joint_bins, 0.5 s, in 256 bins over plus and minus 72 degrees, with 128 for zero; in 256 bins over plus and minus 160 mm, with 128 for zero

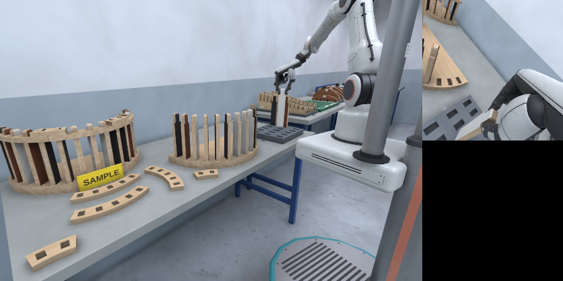R joints 33 20 92 22 70 -110, 622 -207 259, 2 0 -100, 79 61 1, 7, tips 21 47 176, 22 85 177, 9 64 89, -15 61 80, -31 59 72. Torso joints 531. Base. Camera -341 849 402, 83 -47 -31, -50 -87 -2

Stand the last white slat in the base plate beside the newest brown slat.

109 127 130 125 137 113 0 128 128 128 128 128 128 128 128 128 128 128 128 128 128 128 128 128 128 128
